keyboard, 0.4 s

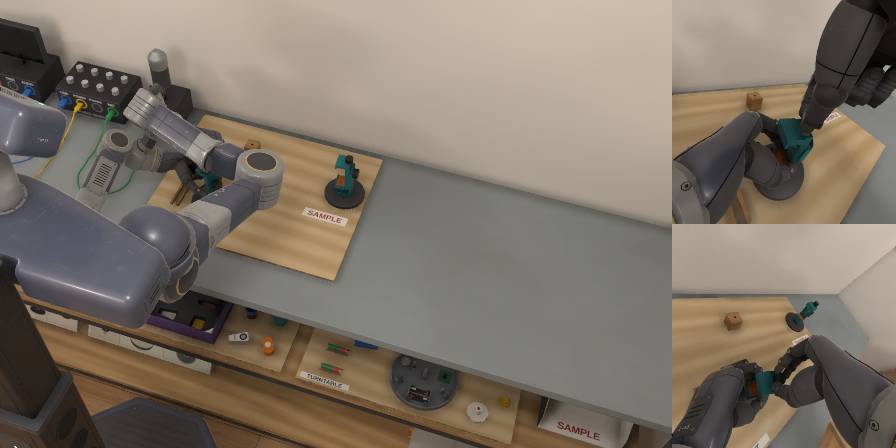R -253 1291 1204, -1 100 0, 97 1 24, 11, tips 16 33 124, 24 58 125, 7 59 126, -10 43 56, -22 42 51. L -259 1374 1208, 63 61 -48, -60 0 -80, 28, tips 16 -26 124, 24 -68 125, 7 -70 125, -10 -43 56, -22 -42 50. Base. Camera 2255, 2 78 63, 100 -3 0

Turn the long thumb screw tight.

R> thumb 0 -16 4 index 1 7 2 middle 0 8 2 L> x15
